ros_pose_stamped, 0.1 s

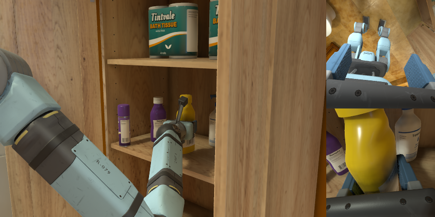R 553 -676 112, 93 -38 -5, -38 -93 0, 53. L 430 -47 310, 0 0 -100, 0 -100 0, 94. Camera -511 -592 378, 98 0 -19, -1 -100 -1
right_pose: {position: {x: 0.5527, y: -0.6762, z: 0.1117}, orientation: {x: 0.710, y: -0.140, z: 0.677, w: 0.132}}
right_gripper: {position: 0.0534}
left_pose: {position: {x: 0.4298, y: -0.0470, z: 0.3102}, orientation: {x: 1.000, y: 0.000, z: 0.000, w: 0.000}}
left_gripper: {position: 0.0940}

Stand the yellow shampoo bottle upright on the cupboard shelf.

right_pose: {position: {x: 0.5379, y: -0.6774, z: 0.1029}, orientation: {x: 0.710, y: -0.143, z: 0.676, w: 0.135}}
right_gripper: {position: 0.0440}
left_pose: {position: {x: 0.4300, y: -0.0469, z: 0.3101}, orientation: {x: 1.000, y: 0.000, z: 0.000, w: 0.000}}
